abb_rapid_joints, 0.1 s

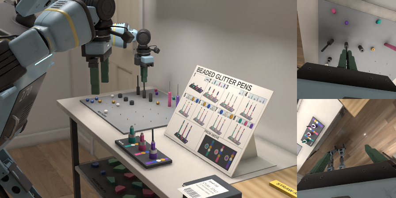R joints 142 57 -86 110 -67 109 -123, 424 -288 1134, 0 0 -100, 0 -100 0, 110. L joints 109 84 -86 79 90 -86 30, 429 641 903, 0 0 -100, 58 -82 0, 4. Torso joints 407. Base. Camera 688 -1443 1454, -11 95 -30, 99 11 0
T_ROB_R: MoveAbsJ [142.4,57.3,-85.7,110.4,-66.9,108.7,-122.5], vmax, fine, tool0;
T_ROB_R: g_MoveTo 110.0;
T_ROB_L: MoveAbsJ [108.5,84.2,-85.9,78.6,89.8,-85.9,29.7], vmax, fine, tool0;
T_ROB_L: g_MoveTo 4.3;
Set_torso [407.4];
Set_base [0.0,0.0,0.0];

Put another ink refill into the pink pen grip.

T_ROB_R: MoveAbsJ [142.4,57.4,-85.7,110.4,-66.9,108.7,-122.6], vmax, fine, tool0;
T_ROB_L: MoveAbsJ [111.5,84.6,-82.4,81.0,89.0,-92.2,31.6], vmax, fine, tool0;
T_ROB_L: g_MoveTo 0.3;
